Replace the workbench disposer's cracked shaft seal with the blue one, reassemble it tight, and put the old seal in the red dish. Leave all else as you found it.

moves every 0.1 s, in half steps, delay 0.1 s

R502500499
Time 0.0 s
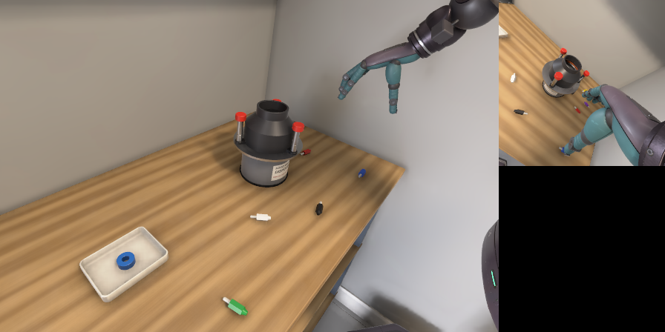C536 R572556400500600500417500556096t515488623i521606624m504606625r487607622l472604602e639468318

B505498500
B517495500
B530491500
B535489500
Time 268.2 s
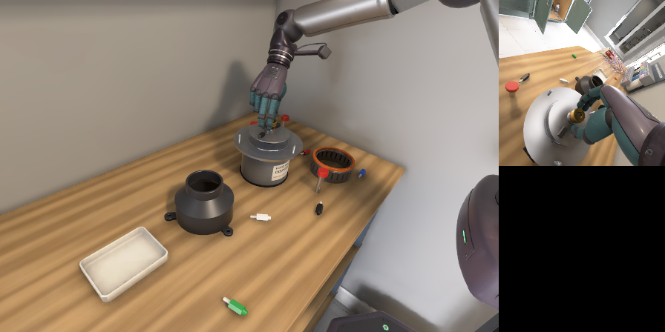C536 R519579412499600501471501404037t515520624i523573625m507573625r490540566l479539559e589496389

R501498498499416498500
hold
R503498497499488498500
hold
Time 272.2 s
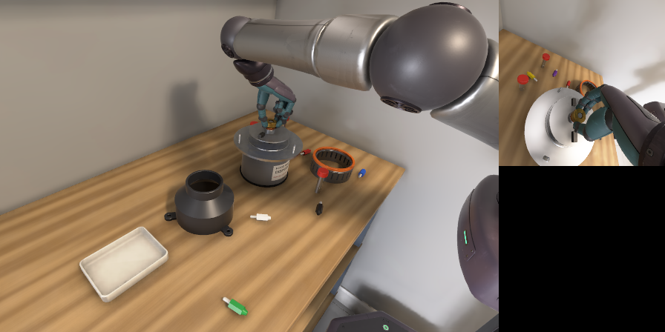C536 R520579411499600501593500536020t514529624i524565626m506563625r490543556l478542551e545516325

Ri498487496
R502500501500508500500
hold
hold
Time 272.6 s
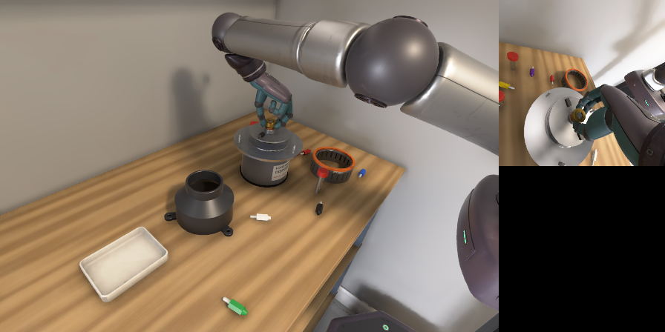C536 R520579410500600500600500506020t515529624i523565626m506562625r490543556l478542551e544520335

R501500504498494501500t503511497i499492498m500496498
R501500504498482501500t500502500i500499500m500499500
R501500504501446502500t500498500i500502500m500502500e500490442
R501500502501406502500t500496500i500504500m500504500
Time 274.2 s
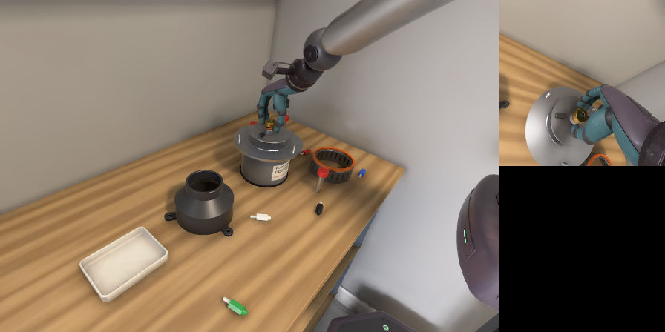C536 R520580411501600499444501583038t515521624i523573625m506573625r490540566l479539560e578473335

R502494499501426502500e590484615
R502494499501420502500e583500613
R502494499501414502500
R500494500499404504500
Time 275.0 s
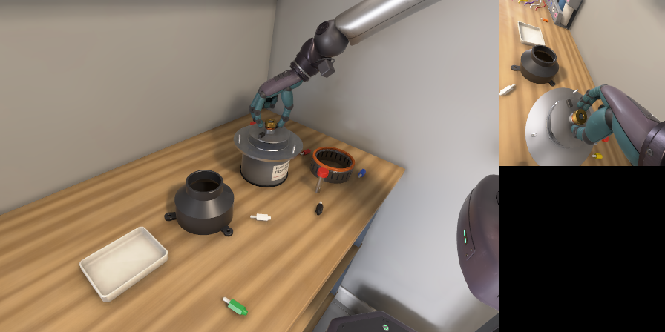C536 R520579411501600501401501488038t515521624i523573625m506573625r490540566l479539560e602475373

R504498499498366501500
R504500499498366501500
R502500499500368500500
R502500499500368500500
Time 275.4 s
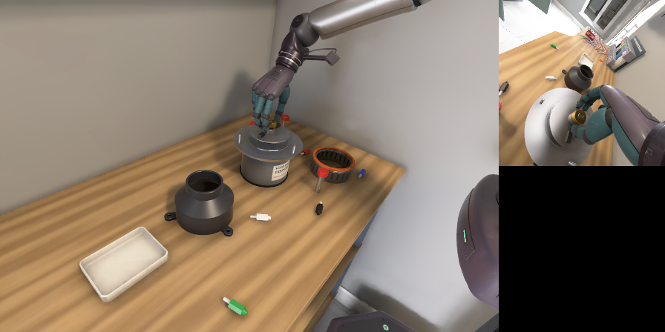C536 R520579411500600501441500419038t515521624i523573625m506573625r490540566l479539560e596489387

R504500499499368498500
R503498497499388498500
R501498498499430498500
R501498498499470498500
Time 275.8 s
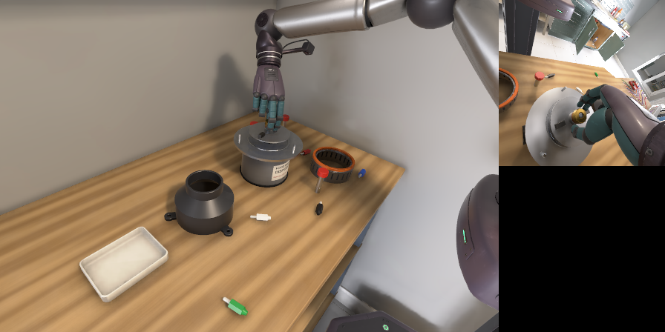C536 R520579411499600500516501401038t515521624i523573625m506573625r490540566l479539560e583504391

hold
hold
hold
Rt500509500i500489500m500490500
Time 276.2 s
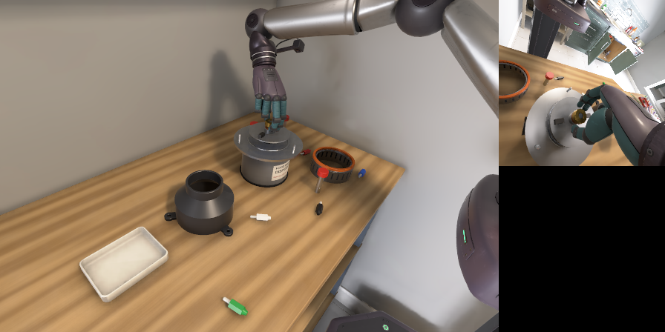C536 R520579411500600500528500404038t515521624i523573625m506573625r490540566l479539560e580507390

R501498498500502500500t500511500i500488500m500489500
R501498498500504500500t500510500i500488500m500488500
R504498499500506500500t500499500i500499499m500495500
R504500499500514500500t500506498i499496498m500499498l500500499
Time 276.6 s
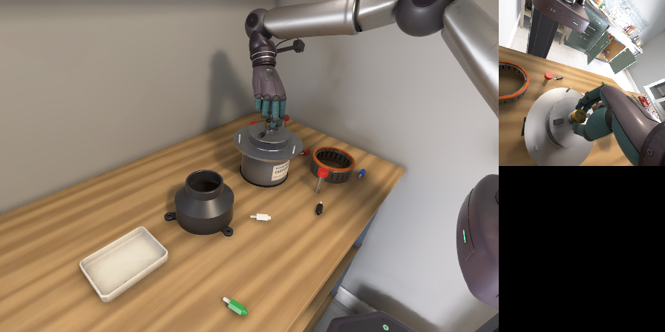C536 R520579411500600500527500404023t515527625i524565626m507564626r490540566l479539560e580507390

R502500501500528500500t501514496i499493497m499496497r500500497l500500498
R502498501501562502500l501500497e538464503
R504498499501598502500r500500497
R503498497500622500500t503513497i498492498m500495499r500500497l501501497
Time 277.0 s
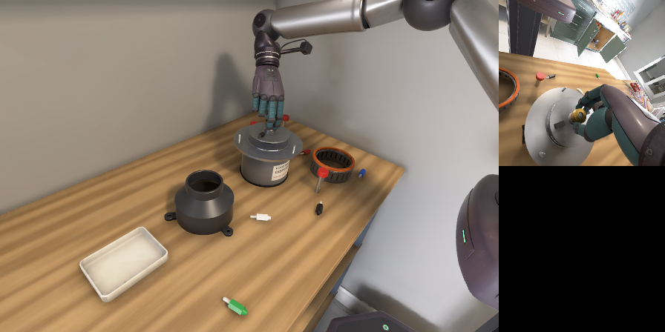C536 R520580411500600500503500400021t514528624i524565625m506563624r490540563l479539557e583504391

R503498497500630500500t504515496i498491498m500494498r500500497
R501496498498632501500t505518495i498490498l500500498
R503496497501632502500t505519494i498490497m500494497r500501497l500500498
R503498497501632502500l500500498
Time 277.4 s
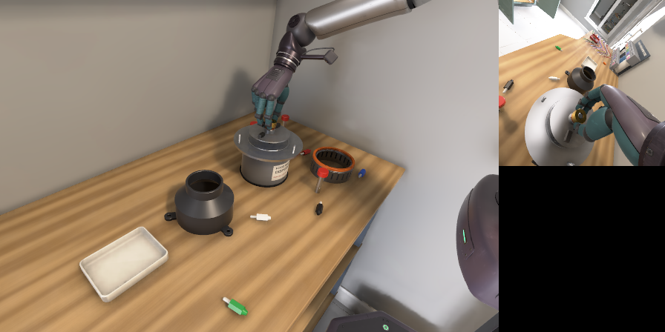C536 R520579411501600500430500428021t513528624i524564626m506563624r490540560l479539555e597489387

R503498497501632502500m500494498r500501497l500501498
R503498497501632502500
R501498498500628500500
R501498496502612499500t506518495i499489497r500501499l500501499
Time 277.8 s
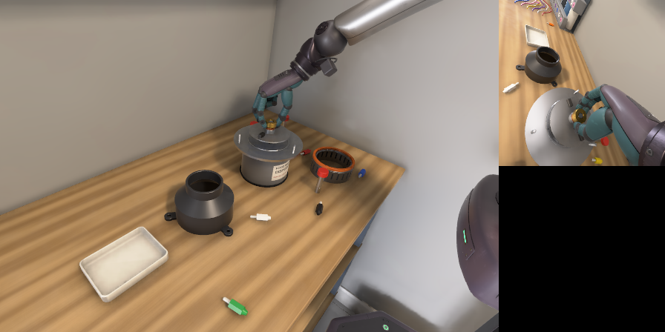C536 R520580411500600500400500502020t513529624i523565625m506563625r490541557l479540552e603475374

R501498496502592499500
R501498496502576499500
R501498496502570499500r499501499l500501499e425496393
R499498496502568499500
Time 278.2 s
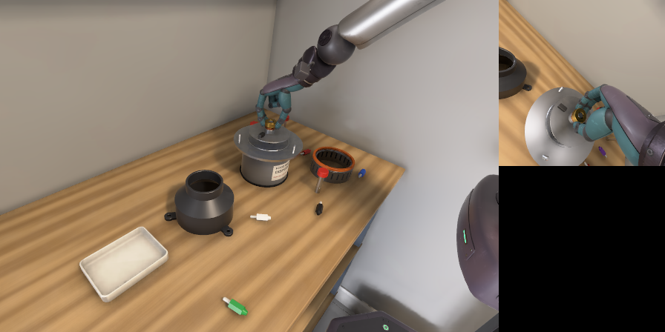C536 R520580411500600499417500556020t514529624i524565626m506563625r490542557l478541552e594469356

R499498496502568499500e412522382
R499498496502568499500
R499498496502574499500e406556376
R499498498501586498500
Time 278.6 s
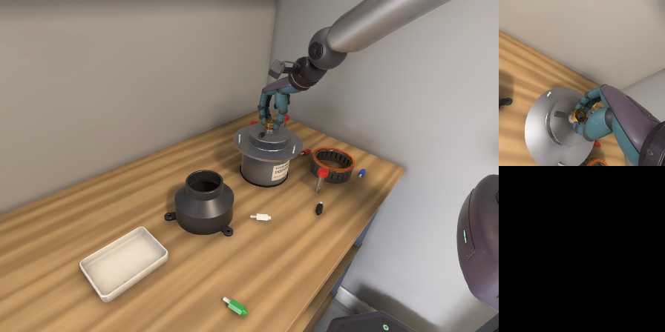C536 R521580411499600499448500585020t515529624i525565626m506563625r489542556l478542551e580472336

R499496498501600498500
R498496499501614498500
R498494499502624499500
R498496499502630499500
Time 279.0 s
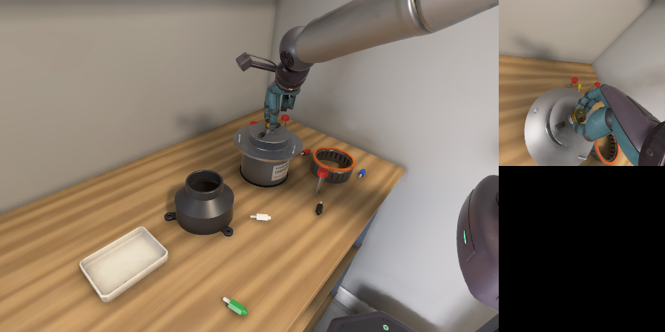C536 R521580411499600499508501600020t515528624i524564626m506563625r489542556l478542551e562489314

R498496499502632499500
R498496499501632498500
R498496501499632498500
R500496500498632499500i497488496r500501500
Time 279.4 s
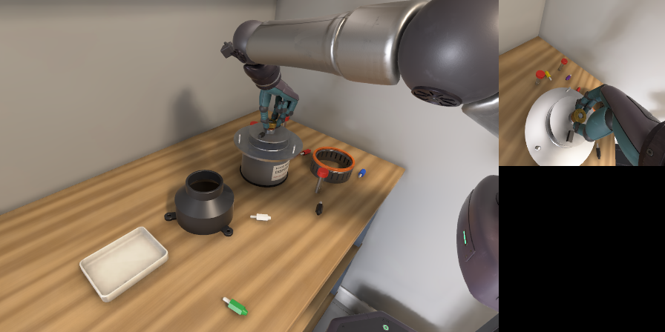C536 R520580411499600501578500563020t514529624i524565626m506563625r489542556l478542551e548510315

R500496500498624501500
R502496499498586499500
hold
hold
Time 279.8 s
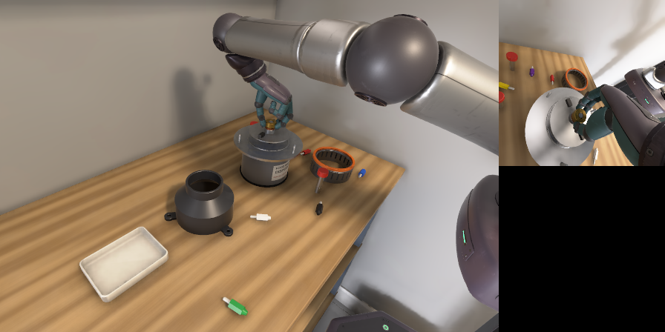C536 R520580411500600500600500501020t514529624i523565626m506563625r490543556l478542551e544519335

R502496499500502500500
Rt505515496i499489497m500495498
Rt505512496i499490497m501497498
Rt504510498i499492498m500497499
R502496501500494500500t501504499i499497499m500499499
R502496501500482500500t499499500i499501500m499501500e497502482
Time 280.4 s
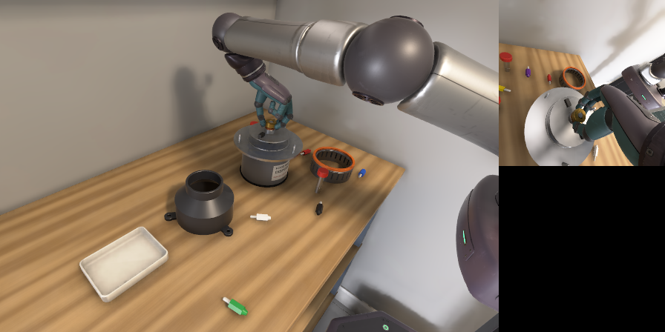C536 R520580411500600500600500499021t516528624i524565626m506563625r490543556l478542551e544520337

R502496501500444500500t500497500i499503500m500503500
R502496499500406500500t500495500i500505500m500505500
R502498499500378500500t500492500i500508499m501509500r500498503l501498502e518452378
R502498499500368500500t500495500i500506499m501508500r500499503l501497504
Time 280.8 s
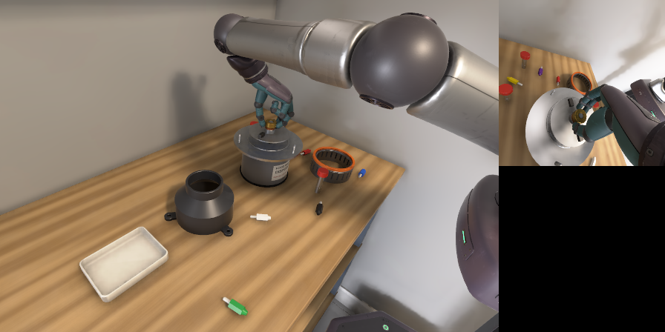C536 R520580411499600500596501527027t515525624i523568626m505567625r490543556l478542551e544517328

R504498499502366499500i500503500m501505500r500498507l500499504
R504498499502366499500m500501500r500500504l500499503
R504500499502366499500i500499500m500499500r500499503
R504500499502368499500r500500502l501500502
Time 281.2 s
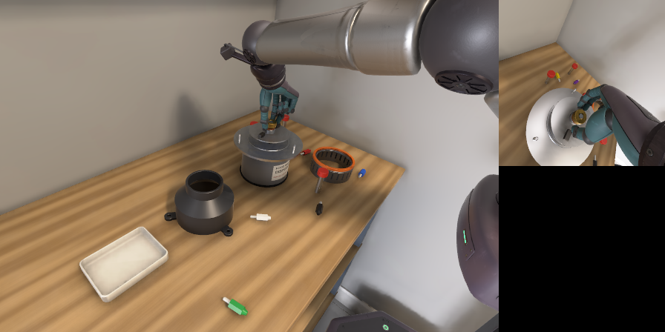C536 R520579411499600499546501589039t515520624i523574626m506574625r490541562l478540555e552504311

R504502499502378499500r500500502l501500502
R504502499502388499500r500500502
R501500498501400502500r500500502l500500502e610400631
R501496498501412502500
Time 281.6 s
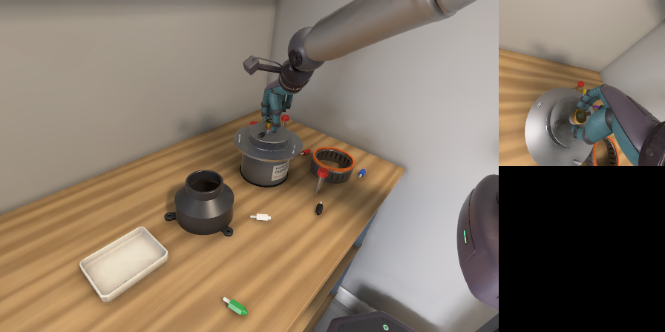C536 R520580411501600499472501596038t515520624i523573625m506573625r490541564l479539557e568481321

R501494498501424502500r500499501l500500502e600448625
R501492498501430502500r500499501e593466619
R502494499501428502500e588482616
R502496499501424502500e580496611
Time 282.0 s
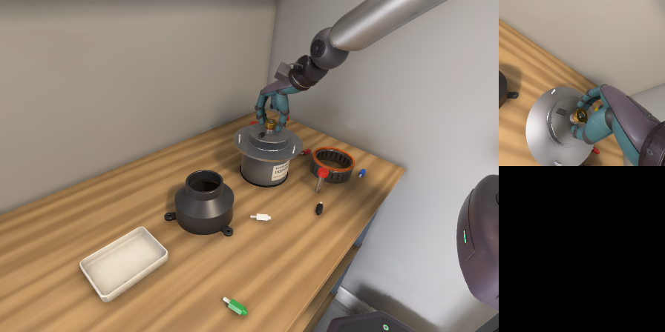C536 R520580411501600500429501571038t515520624i523573625m506573625r490540566l478539559e585470344

R500496500499420502500
R500496500499416502500
R498494501499400502500
R500496500499382502500
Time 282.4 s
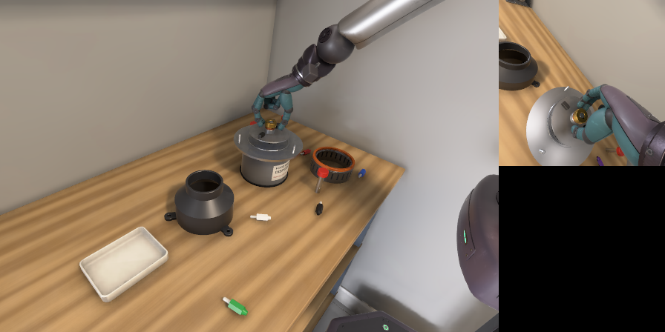C536 R520580411501600501405501530038t515520624i523573625m506573625r490540566l478539560e598470363

R500496500497370503500
R502498501497366503500
R504498499498366501500
R504498499498366501500e445590566
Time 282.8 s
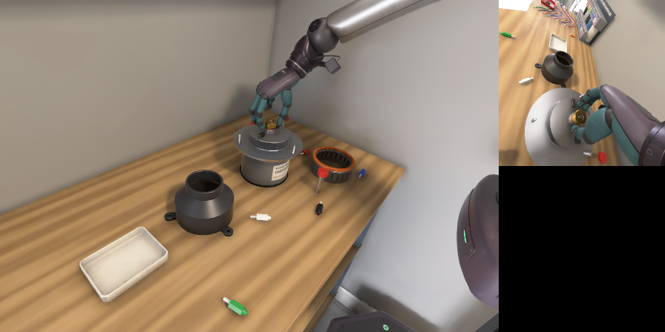C536 R520580411500600501410501456038t515520624i523573625m506573625r490540566l478539560e602480380

R504500499498366499500
R504500499498366499500
R504500499499366498500
R504498499499376498500
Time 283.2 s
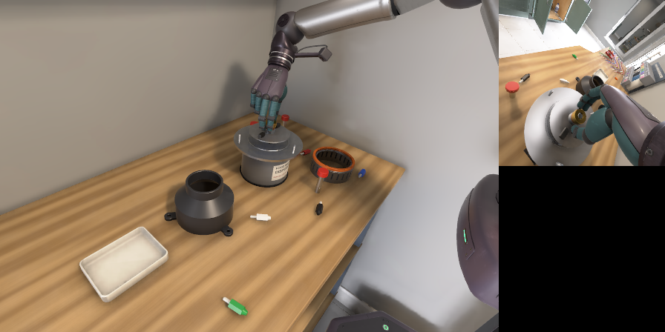C536 R520580411499600501471500404038t515520624i523573625m506573625r490540566l478539560e591496390

R503498497499416498500
hold
hold
R502498499499498498500
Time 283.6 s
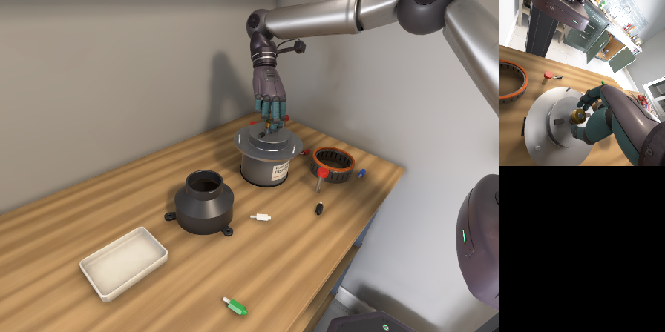C536 R520580411499600500527500404038t515520624i523573625m506573625r490540566l478539560e580506390

hold
hold
hold
R504500499t500507500i500494500m500493500
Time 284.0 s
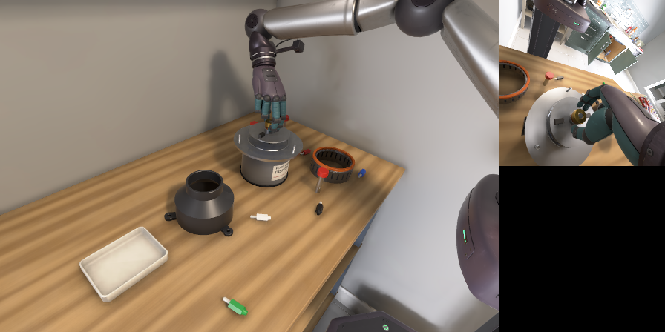C536 R520580411500600500528500404038t515520624i523573625m506573625r490540566l478539560e580507390

R504500499500502500500t500511500i500489500m500488500
Rt500511500i500489500m500488500
R502498499500506500500t500501500i501500500m500499500
R502498499500514500500t501512496i499498498m500497497r500500498l501500498
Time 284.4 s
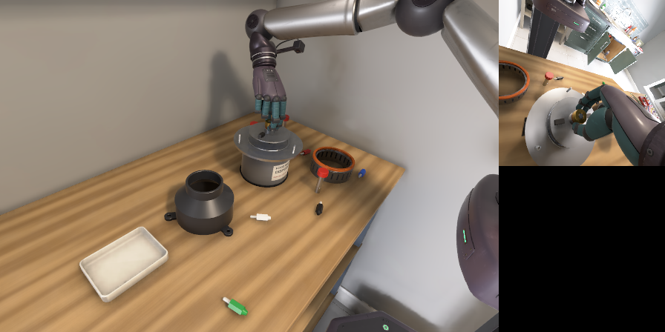C536 R520580411500600500527500404023t515527625i524565626m506565626r490540566l478539560e580507390

R502500499500530500500t503523492i499492497m499491495r500500497
R504498499501564502500t503529489i498488496m499487494l501500497
R503498497501598502500t503526490i498488496r500500497
R503496497501622502500t503528490i498486496m500485495r500500497l501500497
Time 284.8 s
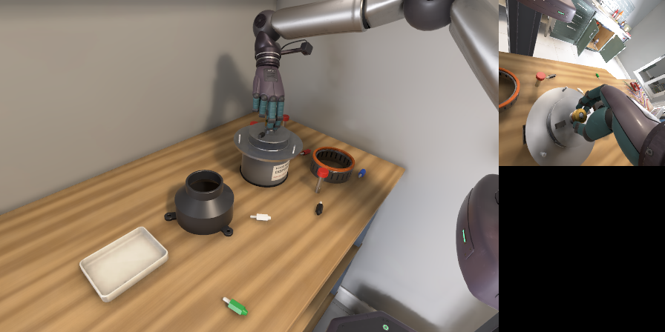C536 R520580411500600500502500400021t515529624i524565625m506565624r490540563l479539557e583504391

R503496497500632500500e577410472
R501496498500634500500t504528489r500500497l500500498
R501498498500636500500m499486494l500500498
R501498498501636502500
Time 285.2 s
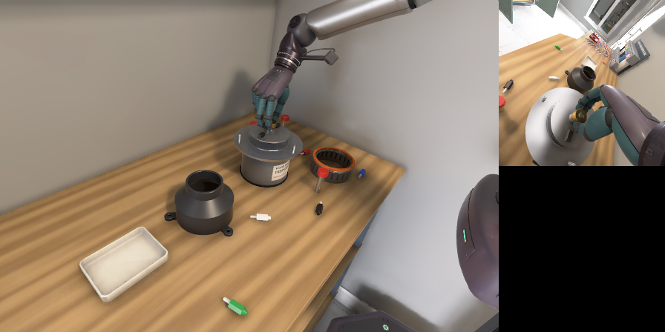C536 R520580411501600500430501429020t514529624i524564625m506564625r490540560l479539554e597489387

R501498498501634502500t505529489r500501497l500501498
R501498498501632502500
R501500498500628500500
R501498498502610499500r500501499l500501499
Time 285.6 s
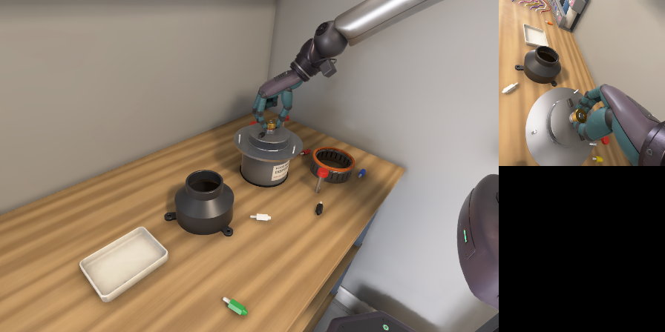C536 R520580411500600499400500503020t514529624i524564625m505564625r490540557l478540552e603475374

R501498498502590499500
R501498498502574501500
R501500498502570501500r499501499l500501499e425498395
R501500498502568499500
